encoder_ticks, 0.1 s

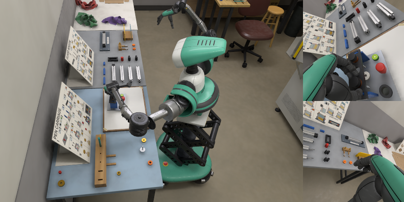R joints 126 93 -71 105 -87 97 -168, 403 -459 329, 0 1 -100, 100 0 0, 96, tips 15 -12 123, 21 106 124, 4 106 125, -13 107 122, -28 104 102. L joints 120 67 -111 112 102 -49 -9, 508 187 97, -1 0 -100, -64 77 0, 29, tips 15 -25 124, 24 -69 126, 6 -69 125, -10 -41 64, -22 -40 58. Torso joints 200. Base. Camera -90 1158 1286, 22 -64 -73, -92 -38 6
3480,3110,1241,3244,1059,3156,140,96,15,-12,123,21,106,124,4,106,125,-13,107,122,-28,104,102,3412,2811,789,3322,3206,1496,1944,29,15,-25,124,24,-69,126,6,-69,125,-10,-41,64,-22,-40,58,200,0,0,2048

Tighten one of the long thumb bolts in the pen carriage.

3481,3110,1241,3244,1059,3157,140,96,15,-12,123,21,106,124,4,106,125,-13,107,122,-28,104,102,3449,2815,758,3413,2944,1471,2395,29,15,-25,124,24,-69,126,6,-69,125,-10,-41,66,-22,-40,58,200,0,0,2048
